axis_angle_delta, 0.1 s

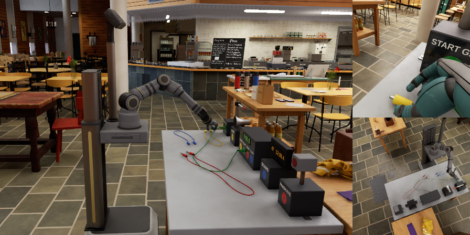R 611 159 23, -4 57 -82, 100 8 0, 15, tips 13 20 104, 13 59 105, 5 36 62. Base. Camera 203 -1855 588, 8 97 -23, 100 -8 2

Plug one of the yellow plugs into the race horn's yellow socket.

position: 0.0 0.0 -1.1; rotation: 0.09 -0.73 -0.68 0.1; gripper: 1.5; thumb: 0.0 0.0 0.0; index: 0.0 0.0 0.0; middle: 0.0 0.0 0.0
base: 0.0 0.0 0.0
